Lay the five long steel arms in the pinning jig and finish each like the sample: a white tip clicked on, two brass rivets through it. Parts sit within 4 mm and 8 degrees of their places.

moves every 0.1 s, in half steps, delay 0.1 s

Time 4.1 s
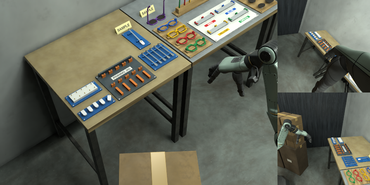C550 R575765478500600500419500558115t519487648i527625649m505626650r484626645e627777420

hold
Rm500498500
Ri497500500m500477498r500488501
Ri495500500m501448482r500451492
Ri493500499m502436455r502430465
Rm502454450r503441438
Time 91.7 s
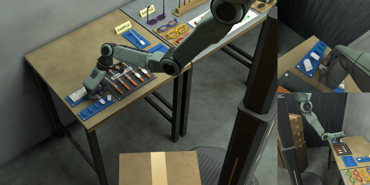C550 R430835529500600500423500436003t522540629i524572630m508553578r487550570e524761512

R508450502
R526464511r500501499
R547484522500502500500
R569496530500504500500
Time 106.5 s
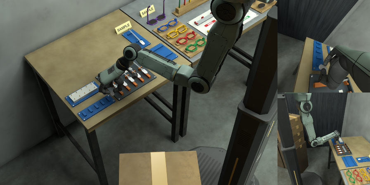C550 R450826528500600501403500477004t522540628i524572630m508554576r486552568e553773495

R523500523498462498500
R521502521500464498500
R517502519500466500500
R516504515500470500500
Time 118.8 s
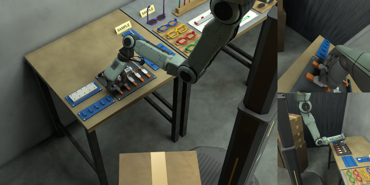C550 R455831539500600500419500441004t522540629i524573630m508553577r487550569e544770507

Ri500501500
Ri500501500
Rm500500502r500500502
Rm500500507r500499506
Rm500500507r500499507
Rm500500508r500499507
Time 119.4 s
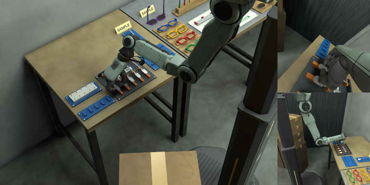C550 R455831539500600500419500441006t522538629i524574630m508552580r487549572e544769507

R500498498m500500506
R500490498r500500503
R502482496t500502500i500498500m500501502
R513486484t500505500i500495500
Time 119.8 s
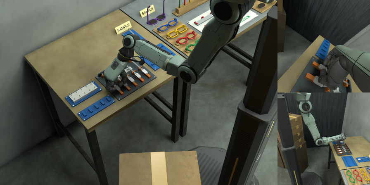C550 R455831538500600500419500441006t522538629i524574630m508552588r487548578e544770507

R523496471502502498500
R523508469i501495500
R515516478502500498500t500503500i501495500
R502514498i501495500
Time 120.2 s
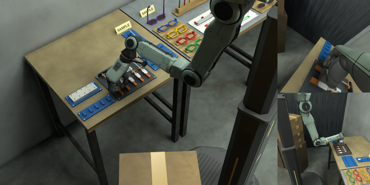C550 R459829533500600501419501442000t522543629i524569631m508553589r487548579e548771502

R490508514t500503500i500495500
R485504518t500504500
R490502514t500504500
R490500512500500500500t499502498i500497498
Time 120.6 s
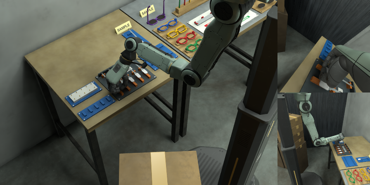C550 R458831534501600501419502441000t523546629i525564631m508553589r487548579e547771503

R492500512i501496498m500500498r500500499
R502500506t499503498r500500498
R516500497i501497499m500500497r500500497
R532498493i500497499
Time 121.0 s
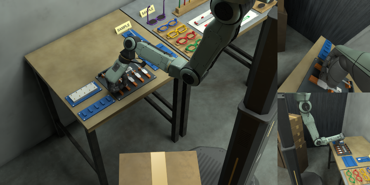C550 R458831536501600501419502441000t523547628i526562630m508553588r487548578e546771504

R542498497t500504498i500496498m500500498r500501498
R546500514t500505498i500495498m500500498r500501498
R537504529i501495497
R515504531t500506498i501494497
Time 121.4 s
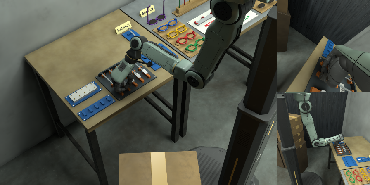C550 R466830536501600501419501441000t523547628i525562630m508553585r487549575e552772501

R495502526t500507497i501493496m500500499r500500499
R489500518t501508497m500500499
R490500514t500504498i501496498m500500496r500501497
R490500514t500503499i501497499m500500498r500500499
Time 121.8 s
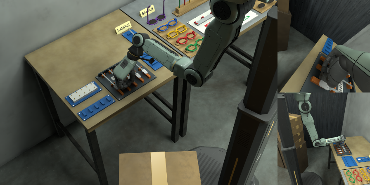C550 R467831541501600501419501441000t523548628i525561630m508553584r487549574e550771504

R490500514m500500501r500500501
R500500504
R514500494m500500503r500499502
R532500493i500497498
